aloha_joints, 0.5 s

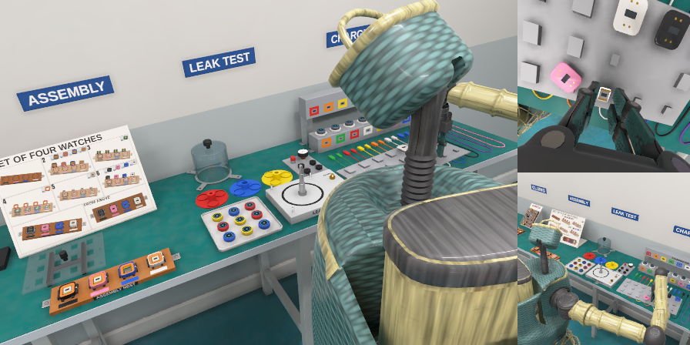R joints 96 71 94 109 94 98 -161, 668 -432 827, 1 -1 -100, 33 -94 1, 26. Torso joints 413. Base. Camera -403 284 1459, 87 -8 -49, -15 -98 -11
[1.679, 1.233, 1.637, 1.907, 1.648, 1.718, -2.803, 0.23, 0.413, 0.000, 0.000, 0.000]

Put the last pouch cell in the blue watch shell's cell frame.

[1.669, 1.234, 1.627, 1.908, 1.639, 1.701, -2.804, 0.23, 0.413, 0.000, 0.000, 0.000]
